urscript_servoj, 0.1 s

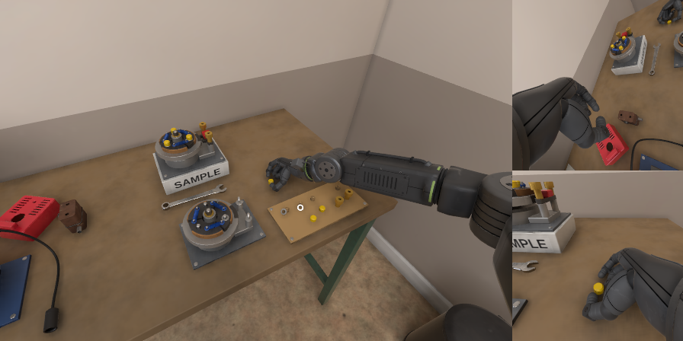R joints 79 38 -101 83 95 -20 42, 607 -52 4, -12 64 -76, 98 19 0, 17, tips 14 18 91, 14 60 92, 6 37 61, -9 34 54, -17 32 50. L joints 109 94 -79 108 100 -81 -1, 418 432 246, 0 0 -100, -95 31 0, 4, tips 15 -27 91, 15 -51 91, 6 -36 63, -8 -34 55, -18 -33 50. Torso joints 614. Base. Camera 135 -1 490, 73 -2 -68, -3 -100 0
servoj([1.3868, 0.6612, -1.7542, 1.4515, 1.6522, -0.3433, 0.7290]) # right
rq_move(200) # right
set_thumb([0.014, 0.018, 0.091]) # right
set_index([0.014, 0.060, 0.092]) # right
set_middle([0.006, 0.037, 0.061]) # right
set_ring([-0.009, 0.034, 0.054]) # right
set_little([-0.017, 0.032, 0.050]) # right
servoj([1.8940, 1.6400, -1.3807, 1.8935, 1.7378, -1.4119, -0.0174]) # left
rq_move(244) # left
set_thumb([0.015, -0.027, 0.091]) # left
set_index([0.015, -0.051, 0.091]) # left
set_middle([0.006, -0.036, 0.063]) # left
set_ring([-0.008, -0.034, 0.055]) # left
set_little([-0.018, -0.033, 0.050]) # left
set_torso([0.614])
set_base([0.000, 0.000, 0.0000])

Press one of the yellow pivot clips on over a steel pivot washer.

servoj([1.3822, 0.6605, -1.7484, 1.4476, 1.6645, -0.3460, 0.7146]) # right
set_thumb([0.014, 0.019, 0.091]) # right
set_middle([0.006, 0.036, 0.062]) # right
set_ring([-0.009, 0.034, 0.056]) # right
set_little([-0.017, 0.033, 0.054]) # right
servoj([1.8935, 1.6381, -1.3810, 1.8920, 1.7373, -1.4118, -0.0173]) # left
rq_move(243) # left
set_thumb([0.015, -0.028, 0.091]) # left
set_middle([0.006, -0.036, 0.062]) # left
set_little([-0.017, -0.033, 0.049]) # left
set_base([0.000, 0.000, 0.0001])
